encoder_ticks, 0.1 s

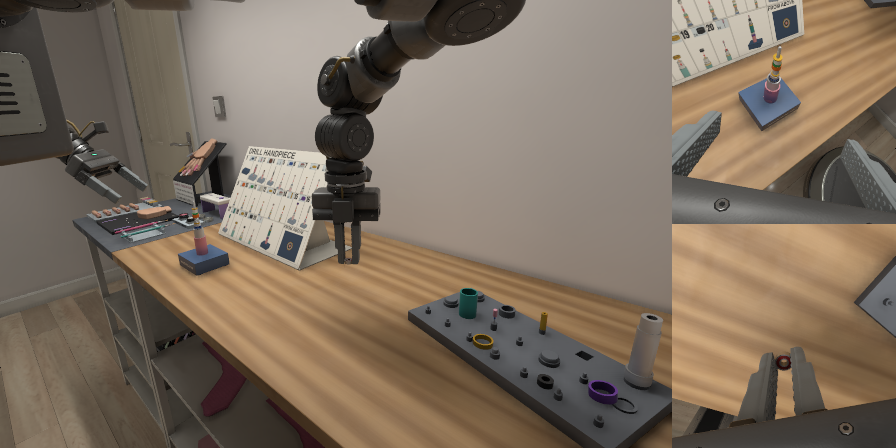R joints 85 66 -111 116 -67 -13 138, 389 -429 127, 0 0 -100, 0 -100 0, 14. L joints 93 41 -123 103 -14 11 73, 542 129 210, 13 -72 -68, -98 -18 0, 110. Torso joints 847. Camera -221 -543 390, 93 21 -31, 20 -98 -5
3017,2795,781,3368,1282,1904,3618,14,3101,2518,648,3219,1889,2174,2873,110,847

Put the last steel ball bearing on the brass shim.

3047,2690,770,3375,1268,1916,3704,0,3100,2519,647,3218,1890,2175,2873,110,847
